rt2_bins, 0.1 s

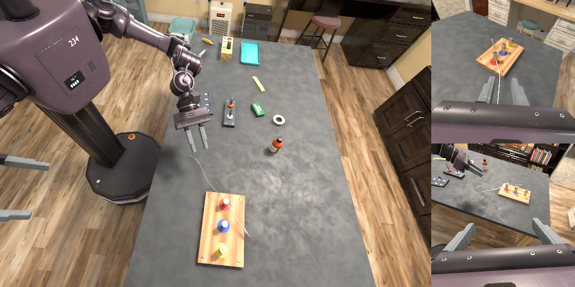R 324 -352 272, 74 39 -55, 58 -79 22, 110. L 581 -55 154, 56 -63 -54, -72 -70 6, 30. Camera 711 -341 703, -13 50 -86, 93 36 6

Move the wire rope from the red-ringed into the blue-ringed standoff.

0 128 128 128 128 128 128 0 141 117 122 133 131 137 185
